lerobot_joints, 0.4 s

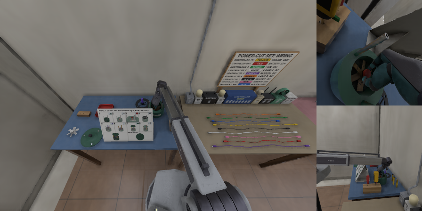R joints -27 81 314 24 -103 -150, 661 392 87, 13 17 -98, -99 9 -11, 3, tips 16 30 122, 15 65 123, 7 32 70, -8 28 64, -17 31 56. Torso joints 717. Base. Camera 29 192 893, 62 17 -77, 27 -96 0
{"j1.pos": -27.4, "j2.pos": 81.3, "j3.pos": 314.4, "j4.pos": 24.1, "j5.pos": -102.7, "j6.pos": -150.4, "grip.pos": 3, "thumb_x.pos": 15.8, "thumb_y.pos": 30.3, "thumb_z.pos": 122.0, "index_x.pos": 15.3, "index_y.pos": 65.0, "index_z.pos": 122.6, "middle_x.pos": 7.0, "middle_y.pos": 32.0, "middle_z.pos": 70.5, "ring_x.pos": -8.3, "ring_y.pos": 28.1, "ring_z.pos": 64.1, "little_x.pos": -17.4, "little_y.pos": 31.0, "little_z.pos": 56.2, "t1.pos": 716.7, "forward.pos": 0.0, "left.pos": 0.0, "turn_left.pos": 0.0}

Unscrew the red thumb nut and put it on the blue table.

{"j1.pos": -27.7, "j2.pos": 81.4, "j3.pos": 319.0, "j4.pos": 23.0, "j5.pos": -104.2, "j6.pos": -152.0, "grip.pos": 0, "thumb_x.pos": 15.3, "thumb_y.pos": 37.3, "thumb_z.pos": 119.5, "index_x.pos": 16.3, "index_y.pos": 58.4, "index_z.pos": 121.1, "middle_x.pos": 7.0, "middle_y.pos": 32.4, "middle_z.pos": 69.8, "ring_x.pos": -8.3, "ring_y.pos": 29.1, "ring_z.pos": 63.1, "little_x.pos": -16.6, "little_y.pos": 30.9, "little_z.pos": 57.2, "t1.pos": 716.7, "forward.pos": 0.1, "left.pos": -0.1, "turn_left.pos": 0.0}
